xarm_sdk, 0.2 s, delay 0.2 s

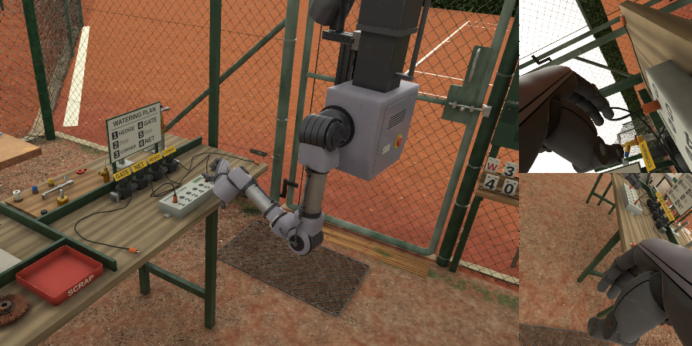R 398 -598 164, -4 1 -100, 21 98 1, 33, tips 15 23 124, 23 71 125, 5 70 125, -11 40 66, -27 38 59. L 540 160 116, 98 -1 -20, -2 99 -14, 33, tips 15 -23 125, 23 -71 126, 5 -71 125, -11 -40 66, -27 -37 59. Base. Camera -516 1220 893, 54 -71 -46, -77 -63 7
right.set_servo_cartesian([397.9, -597.7, 164.3, 179.6, -2.3, 167.9])
right.set_gripper_position(290)
right.move_thumb(15.0, 22.6, 124.0)
right.move_index(22.6, 70.7, 125.3)
right.move_middle(5.0, 70.1, 125.3)
right.move_ring(-11.3, 40.1, 65.8)
right.move_little(-27.1, 37.7, 59.2)
left.set_servo_cartesian([539.6, 160.3, 116.0, -144.7, 76.0, -144.2])
left.set_gripper_position(293)
left.move_thumb(15.2, -22.8, 124.6)
left.move_index(22.6, -70.9, 125.6)
left.move_middle(5.0, -70.9, 125.3)
left.move_ring(-11.3, -39.9, 65.8)
left.move_little(-27.0, -37.5, 59.2)
base.move(0.0, 0.0, 0.0)

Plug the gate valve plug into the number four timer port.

right.set_servo_cartesian([397.7, -596.7, 163.6, 179.6, -2.3, 168.0])
right.move_thumb(15.1, 22.6, 123.9)
right.move_index(22.5, 70.8, 125.2)
right.move_ring(-11.6, 40.2, 65.3)
right.move_little(-27.4, 38.0, 58.7)
left.set_servo_cartesian([535.2, 257.7, 134.4, -161.9, 59.6, -157.8])
left.set_gripper_position(292)
left.move_thumb(15.1, -22.9, 124.6)
left.move_index(22.4, -70.8, 125.6)
left.move_middle(5.0, -70.8, 125.4)
left.move_ring(-11.6, -40.4, 65.2)
left.move_little(-27.3, -37.4, 59.3)
